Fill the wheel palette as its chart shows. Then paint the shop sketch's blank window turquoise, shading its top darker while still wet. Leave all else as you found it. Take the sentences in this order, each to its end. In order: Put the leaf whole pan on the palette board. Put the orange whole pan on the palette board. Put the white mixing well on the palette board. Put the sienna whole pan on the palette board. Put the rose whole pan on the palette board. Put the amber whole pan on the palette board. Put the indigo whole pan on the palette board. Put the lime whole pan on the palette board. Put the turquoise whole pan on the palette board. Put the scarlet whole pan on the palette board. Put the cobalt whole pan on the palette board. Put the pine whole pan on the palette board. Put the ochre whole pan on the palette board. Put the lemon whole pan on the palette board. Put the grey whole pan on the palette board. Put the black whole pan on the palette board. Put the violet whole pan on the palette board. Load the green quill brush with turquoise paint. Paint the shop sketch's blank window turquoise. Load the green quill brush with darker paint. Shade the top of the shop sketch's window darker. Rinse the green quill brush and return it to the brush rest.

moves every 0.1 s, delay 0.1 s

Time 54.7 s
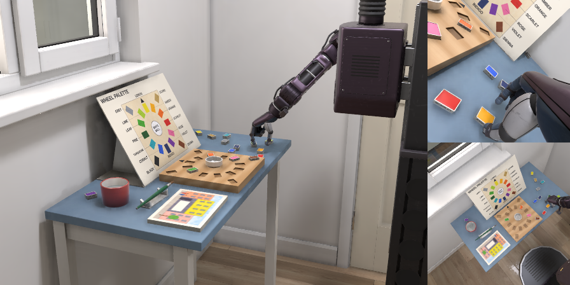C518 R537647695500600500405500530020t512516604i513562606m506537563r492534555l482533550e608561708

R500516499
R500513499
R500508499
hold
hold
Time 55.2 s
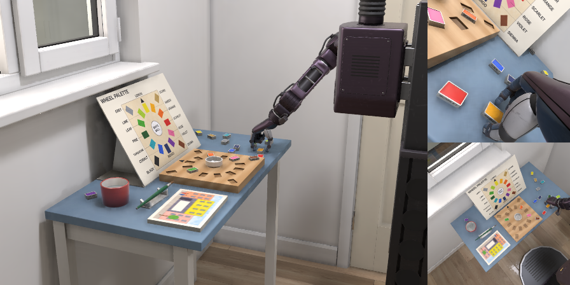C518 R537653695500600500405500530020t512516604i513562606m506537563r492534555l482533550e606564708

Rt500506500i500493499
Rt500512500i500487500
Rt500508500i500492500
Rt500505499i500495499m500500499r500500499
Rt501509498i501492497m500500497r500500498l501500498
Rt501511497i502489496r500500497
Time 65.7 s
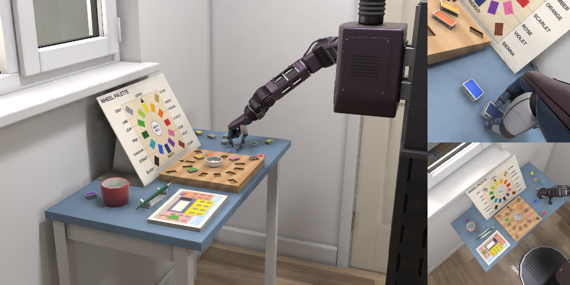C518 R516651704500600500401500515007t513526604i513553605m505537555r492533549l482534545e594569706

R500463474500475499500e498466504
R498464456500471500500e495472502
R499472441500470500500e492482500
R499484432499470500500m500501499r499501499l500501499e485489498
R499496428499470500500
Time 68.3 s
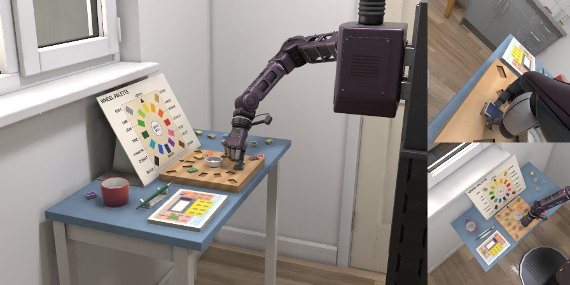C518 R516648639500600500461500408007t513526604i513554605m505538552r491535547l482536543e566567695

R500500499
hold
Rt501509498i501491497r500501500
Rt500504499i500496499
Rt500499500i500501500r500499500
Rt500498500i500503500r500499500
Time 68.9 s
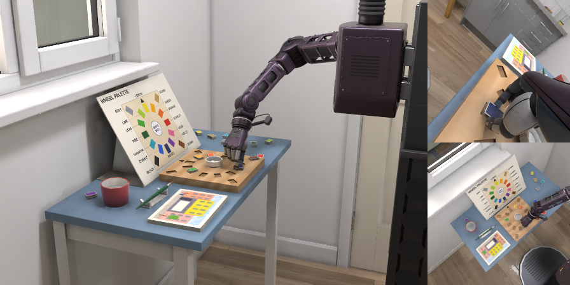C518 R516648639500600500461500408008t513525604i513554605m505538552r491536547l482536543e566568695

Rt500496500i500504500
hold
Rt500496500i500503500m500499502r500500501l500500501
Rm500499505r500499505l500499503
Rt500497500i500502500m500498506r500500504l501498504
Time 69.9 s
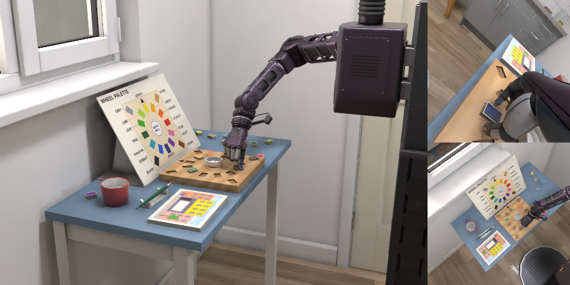C518 R516646639500600500461500408017t512518604i513560605m505536561r492534553l482533549e566567696

R507484515i500507500r500500502
R513487532500502500500
R520491549500503500500r500500502e543495520
R524495559500504500500e546497518
R525498561500504500500e548497515
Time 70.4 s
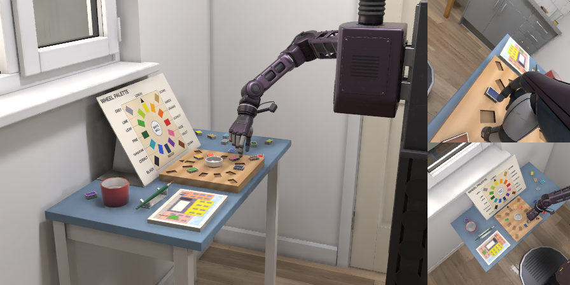C518 R521640654500600500458500409028t512512604i513568605m505537562r492534555l482533550e577564702

R525500561500505500500
R525502562501505499500
R525503563501505499500
R525505563500504499500
R525506562500504500500e519501501
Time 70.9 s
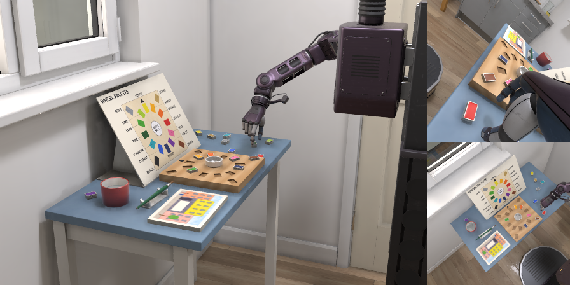C518 R532641683500600500452500412028t512511604i513568605m505537562r492534556l482533550e598564707

R525507562501504500500e513501500
R523507558501505500500e504504500
R522509553501505499500
R517509542501504500500
R512510529501503500500
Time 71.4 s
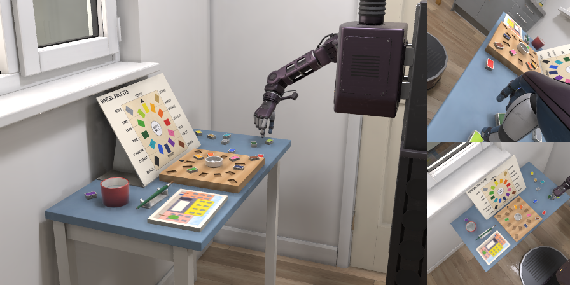C518 R545645715500600500444500417028t512511604i513568605m505537562r492534556l482533550e603566708

R506507515
hold
R500500500
hold
hold
R500506500
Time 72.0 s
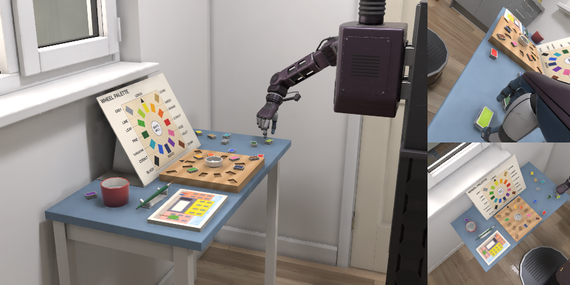C518 R547647721500600500443500418028t512511604i513568605m505537562r492534556l482533550e601569707

R500512500
R500515499
R500513499
R500508499
hold
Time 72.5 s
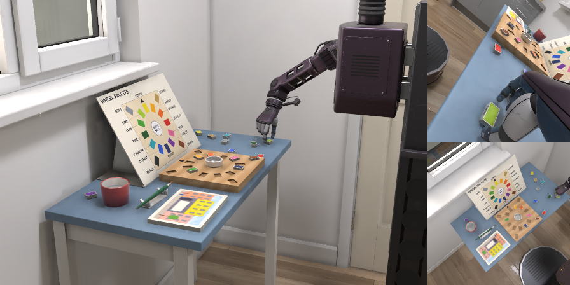C518 R547652721500600500443500418028t512511604i513568605m505537562r492534556l482533550e599572706

hold
Rt501506500i500494500
Rt501512500i500488500
Ri500488500
Rt500503500i500497500r500500499
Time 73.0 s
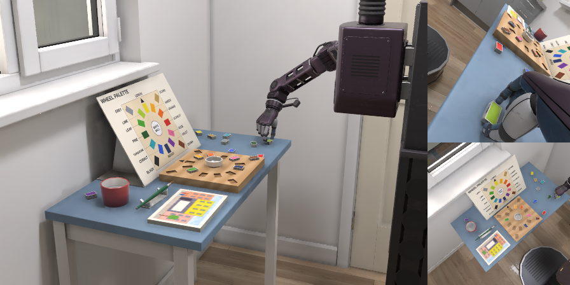C518 R547653721500600500443500418021t513516604i513562605m505537562r492534556l482533550e598573706

Rt500506499i501494499m500500498r500500498l500501499
Rt500511497i501490497m500500497l501500498
Rr500500497
Rt501512497i501489497m500500497l501500498
Rr500500498l501500498
Rt501511498m500500497r500500498
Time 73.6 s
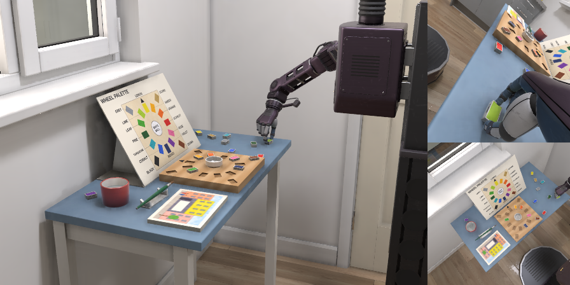C518 R547653722500600500443500418015t513520604i513559605m505537558r492534552l483533547e598573706

Rr500500498l500500498
hold
R499496497m500500498r500500498l500500498
R497490495500501500500
R491484489500503500500
R482480480500507500500m500501498r500501498l500501499
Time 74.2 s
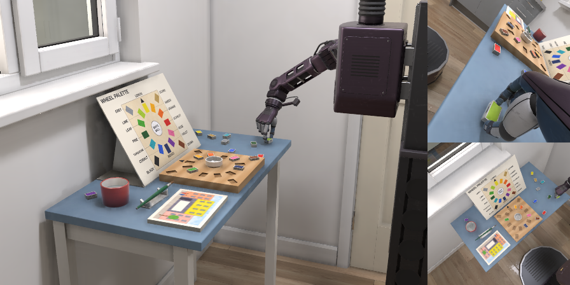C518 R546651720500600500442500419015t513520604i513559605m505537555r492534549l482533544e599571706

R473479470500511500500
R464479461500512500500
R458481455500513500500
R456483453500512500500e482489501
R456486452499512501500e477488499
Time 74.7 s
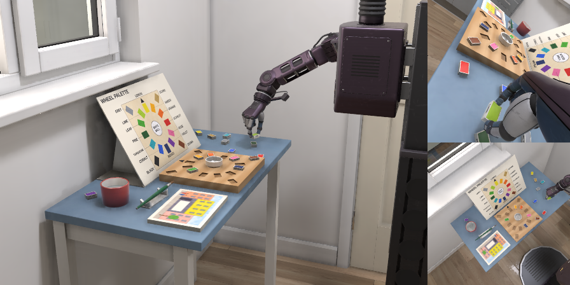C518 R530642703500600501428501431015t513520604i513559605m505538553r492535548l482534543e601565707

R455488452499512501500e469488497
R455490451500513500500
R455491451500513500500
R455493452500513500500
R455495451500512500500e452492482
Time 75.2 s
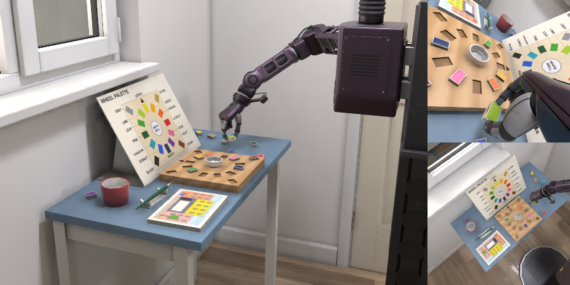C518 R508637680500600500415501447015t513520604i513559605m505538553r492535548l482534543e584559705

R455497451500512501500e453499478
R456500451500513501500
R457503453500513501500
R458508455500513500500
R463512461500513500500
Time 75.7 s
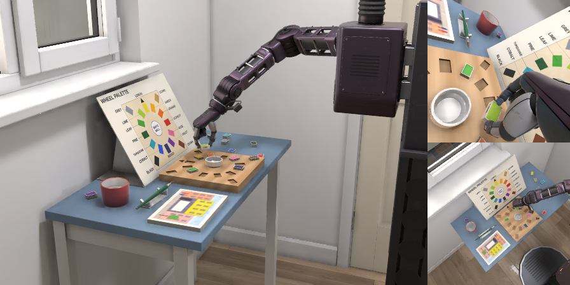C518 R486637655500600500406500465015t513520604i513559605m505538553r492535548l482534543e560558693

R471516469500513501500
R480518479500512501500
R490517489500511501500
R496513496500508500500
hold
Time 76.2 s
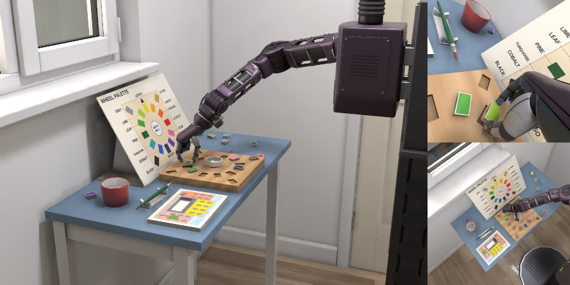C518 R475645643500600500401500484015t513520604i513559605m505538553r492535548l482534543e549569680

R500502500
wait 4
R501499499
hold
hold
hold
R501500500
R501501501
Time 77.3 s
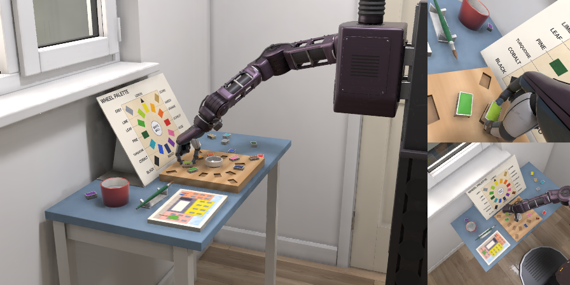C518 R475646644500600500401500486015t513520604i513559605m505538553r492535548l482534543e549571679

R500502501
R500504500
R500505498
R501504498
R500501499
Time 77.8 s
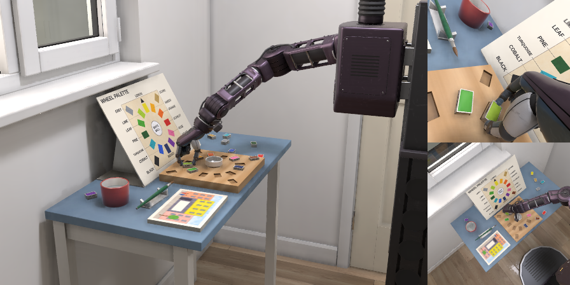C518 R475648644500600500401500486015t513520604i513559605m505538553r492535548l482534543e549572679

hold
hold
Ri501490498r500501500l500501500
Rt501505499i501496499
Rt500499500i500501500r500499500l500499500
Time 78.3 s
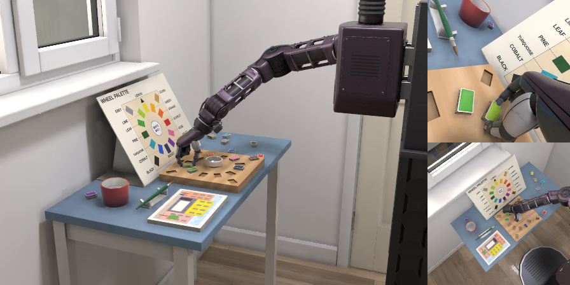C518 R475648644500600500401500486016t513520604i513559605m505538553r492535548l482534543e549573679

Rt500497500i500503500r500499500l500499500
Rt500495500i500504500
Rt500493500i500506500m500499503r500500502l500500501
Rt500495500i500506500m500499506r500501504l501499504
Ri500506500m500498506r500500504l500500503
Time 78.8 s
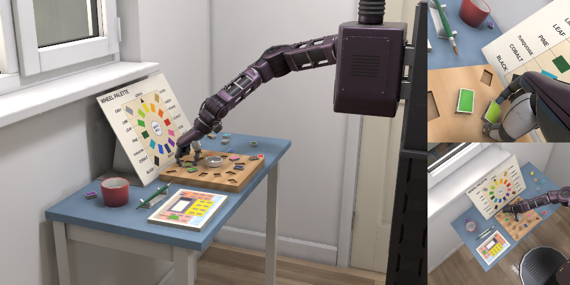C518 R475648644500600500401500486023t513515604i513564605m505538553r492534548l482534543e549573679

Ri500503500m500500505l500500502
Ri500500501m500500504r500500502l500500501
R501499499l500500501
R501494499r500500502l500500501e498495501
R501488499t500502500i500498500m500500501r500499503l500500503e500489504
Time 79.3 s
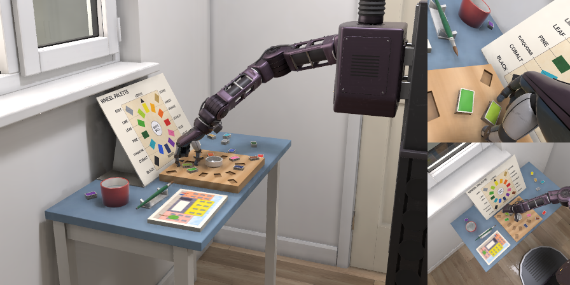C518 R475648644500600500401500486027t513513604i513568606m505536561r492534553l482533547e549572679

R503486506t500504500i500495499
R507489517500501500500
R513492534500505500500t500501500i500498500
R519495550500510500500t500502500i500498500
R522497559500513500500t499500500i500499500e531493528
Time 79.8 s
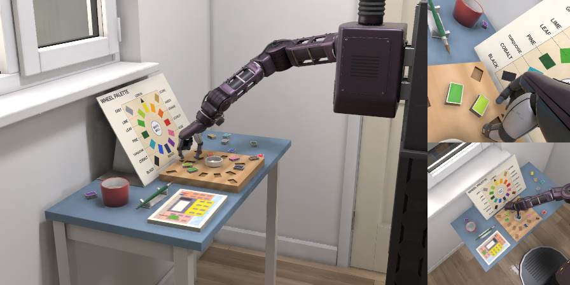C518 R477643651500600500401500488021t513516604i513563605m505536562r492533556l482533550e552568684

R523499562500513500500t500503500i500497500e530494525
R523499561501513500500t500501500i500499500e530494522
R523499561501513500500e528495519
R523500561500514500500t500499500
R522501561500514500500
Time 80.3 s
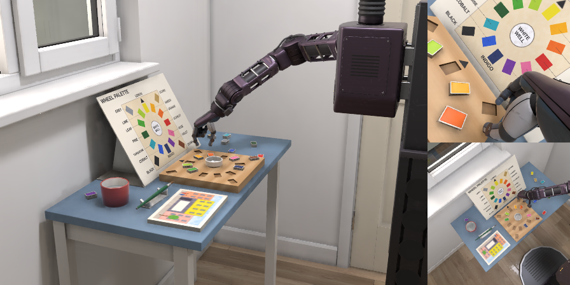C518 R488642682500600500401500511019t513517604i513562605m505536562r492533556l482533550e567565697

R523502561500514499500
R523502561501513499500
R523502561501513500500e515499507
R522503560500514500500e510499504
R521503559500514500500e506502502
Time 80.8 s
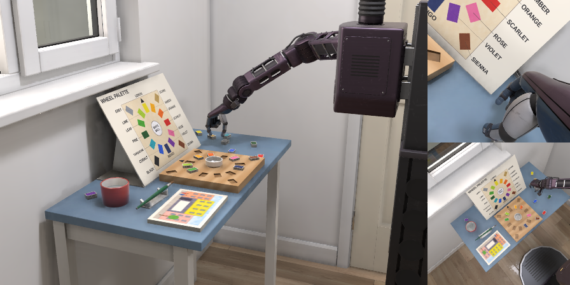C518 R499644713500600500406500533020t512516604i513562605m505536562r492533556l482533550e578565702

R520505554501514500500e503507500
R516507543501512500500e499510498
R511507530501510500500
R506505516501506500500
R502502506501503500500
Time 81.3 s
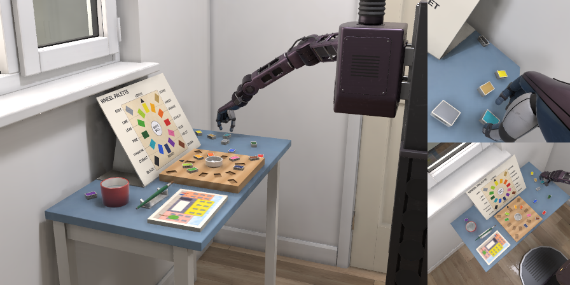C518 R507647737500600499415500553020t512516604i513562605m505536562r492533556l482533550e579568702

hold
R500499498
hold
hold
R501504499
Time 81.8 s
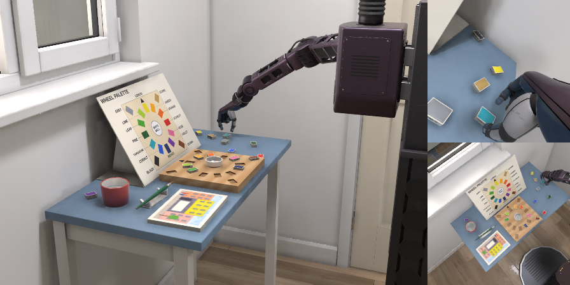C518 R507647739500600500417500555020t512516604i513562605m505536562r492533556l482533550e578568702

R501510499
R501514499
R501513499
R500508499
hold
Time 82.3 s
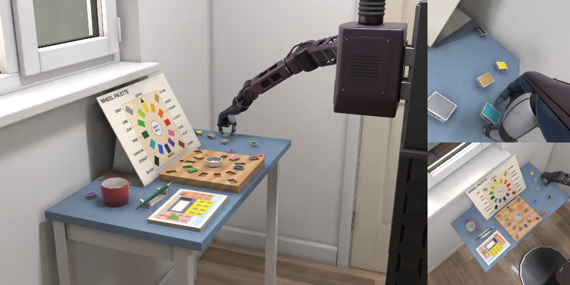C518 R507652739500600500416500555020t512516604i513562605m505536562r492533556l482533550e577572700

hold
Rt500506500i500495500
Rt500512500i500489500
Ri500489500
Rt500504499i500496499
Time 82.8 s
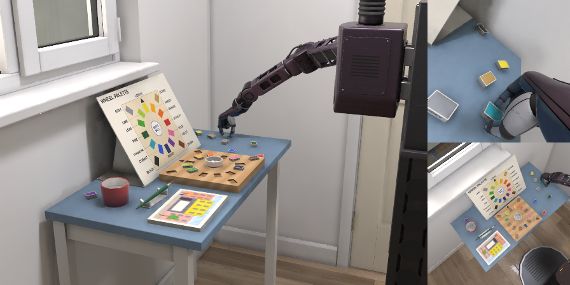C518 R507653739500600500416500555009t512524604i513555605m505536562r492533556l482533550e576573700

Rt501507498i501493498m500500498r500500498l501500498
Rt501511496i502489496m500500497
Ri502490497r500500497
Rt501511497i502489497m500500497l500500498
Rm500500497r500500498
Rr500500498l500500498
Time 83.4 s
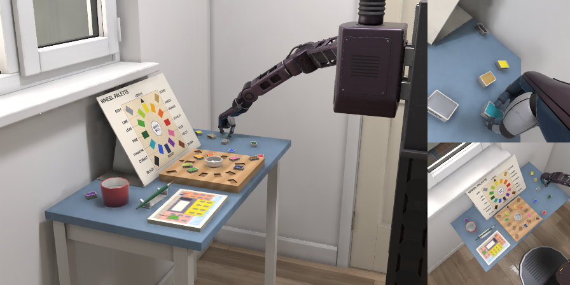C518 R507653739500600500416500555007t513526604i513553605m505536559r492533553l482533548e576573700

Rm500500497r500500498l500500498
hold
Rm500500497r499500498l500501498
hold
R500498498
Rm500501499r500501498l500501499
hold
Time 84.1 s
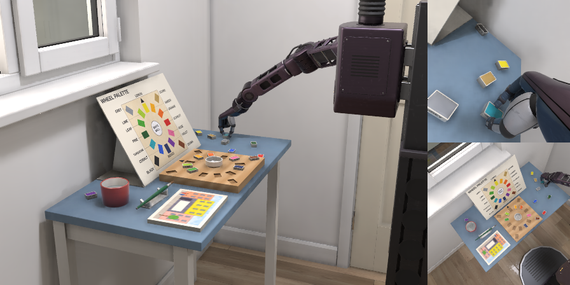C518 R507653739500600500416500555007t513525604i513553605m506537554r491533549l482534544e576573700

hold
R500492495
R500486489500499500500
R499480477500495500500
R497479463500491500500
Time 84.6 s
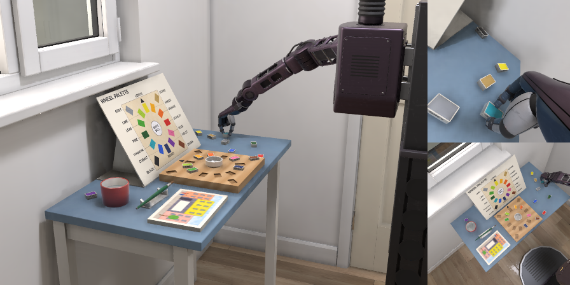C518 R507651737500600500416500555007t513525604i513553605m506538553r492534548l482535543e578570701

R496479448500490500500
R495480437500490500500e514484506
R495482432499489500500
R494484429499489500500
R494487429499489500500
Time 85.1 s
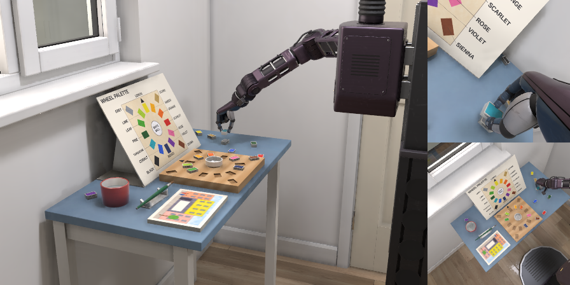C518 R505641713500600501409500540007t513525604i513553605m506538553r492534548l482535543e584562705

R494489428500489500500e489500497
R494492428500488500500e484502495
R494493430499489500500e478503492
R494495429499489499500e473504489
R494497429500489499500e469506486
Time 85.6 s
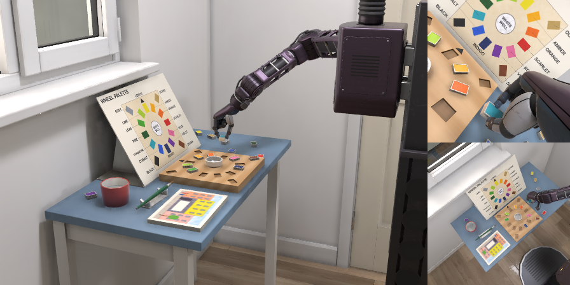C518 R503636678500600500403499523007t513526604i513553605m506538553r492534548l482535543e579563703

R494499429500489500500e466509482
R494501430499489500500t502511497r500501499e465512478
R495505432499489500500e465513475
R495510436500489500500e466515472
R496515447500489500500e472514474
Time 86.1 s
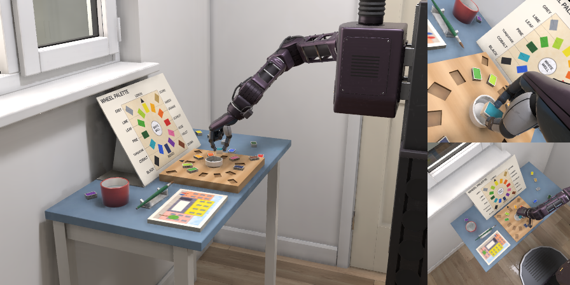C518 R500636643500600500400500504007t513526604i513553605m506538553r492535547l482535543e562567693

R497517460500489500500
R499518476499491500500
R499515487499493500500
R500509495500496501500
R500503497500498501500
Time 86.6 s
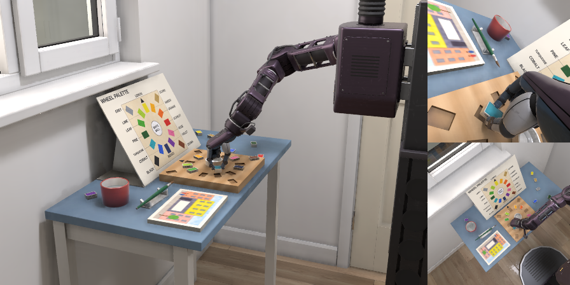C518 R499644626501600500401501488007t513526604i513553605m506538553r492535547l482535543e553574683

hold
hold
R500500500
R500501500
R500502501
R501504501
